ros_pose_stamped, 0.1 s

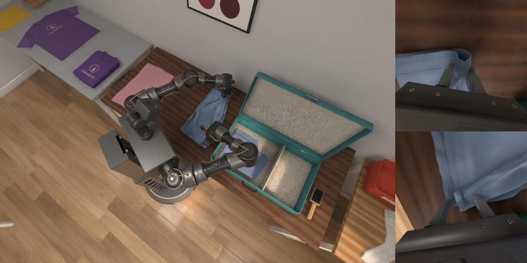R 374 -94 42, -7 16 -98, 92 39 0, 59. L 710 136 32, 17 2 -98, 15 -99 0, 35. Base. Camera 112 -450 1261, 19 35 -92, 85 -53 -3
right_pose: {position: {x: 0.3742, y: -0.0940, z: 0.0423}, orientation: {x: -0.548, y: -0.832, z: -0.046, w: 0.074}}
right_gripper: {position: 0.0593}
left_pose: {position: {x: 0.7101, y: 0.1359, z: 0.0322}, orientation: {x: -0.993, y: -0.074, z: -0.088, w: 0.005}}
left_gripper: {position: 0.0350}
base: {forward: 0.0000, left: 0.0000, turn_left: 0.000}

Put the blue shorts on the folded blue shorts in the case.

right_pose: {position: {x: 0.3730, y: -0.0936, z: 0.0501}, orientation: {x: -0.548, y: -0.832, z: -0.045, w: 0.073}}
left_pose: {position: {x: 0.7103, y: 0.1359, z: 0.0410}, orientation: {x: -0.993, y: -0.074, z: -0.088, w: 0.005}}
